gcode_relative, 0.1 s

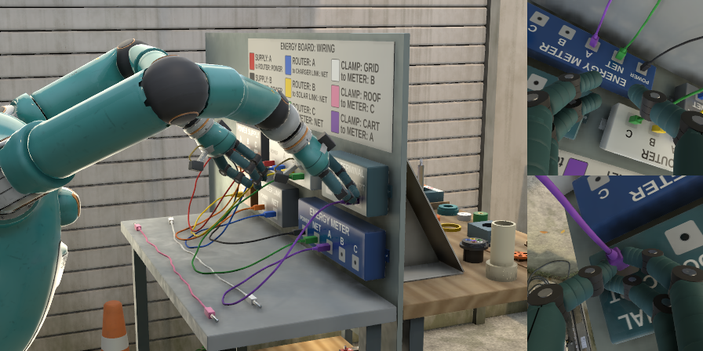R 654 -237 202, 69 0 -73, 28 92 27, 0, tips 0 -7 143, 12 12 146, -12 -5 141. L 523 -62 210, 67 0 -74, -30 92 -26, 24, tips 0 21 145, 12 -20 147, -12 -20 147. Base. Camera 27 -1455 510, 34 92 -19, 94 -35 -1

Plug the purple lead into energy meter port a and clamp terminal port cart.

T1 G91 G1 X-1.2 Y0.6 Z0.4
T1 M100 (thumb) 0.0 -3.2 3.3
T1 M100 (index) 0.0 3.8 2.6
T1 M100 (middle) 0.0 1.8 1.1
T2 G91 G1 X0.0 Y0.0 Z0.0 A0.0 B0.0 C0.0 S23.3
